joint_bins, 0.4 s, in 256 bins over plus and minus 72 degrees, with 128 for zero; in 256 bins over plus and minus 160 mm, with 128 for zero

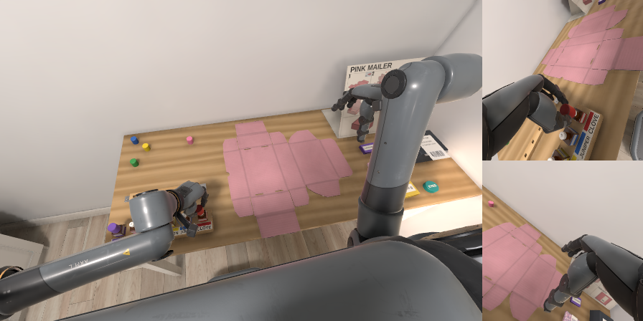R joints 6 16 24 138 25 -111 -2, 436 -382 321, 0 0 -100, 100 0 0, 96, tips 17 -13 122, 29 106 123, 6 107 125, -18 107 121. L joints 21 60 -72 135 9 -60 53, 367 69 113, -5 4 -100, -82 58 7, 10, tips 16 -28 123, 25 -63 124, 6 -45 64, -14 -42 57. Torso joints 769. Base. Camera 120 -15 711, 54 -12 -83, -21 -98 0

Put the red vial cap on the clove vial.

128 128 128 128 128 128 128 255 128 128 128 128 128 128 128 128 128 128 128 128 128 128 128 127 129 130 128 0 128 128 128 128 128 128 128 128 128 128 128 128 128 128 128 128
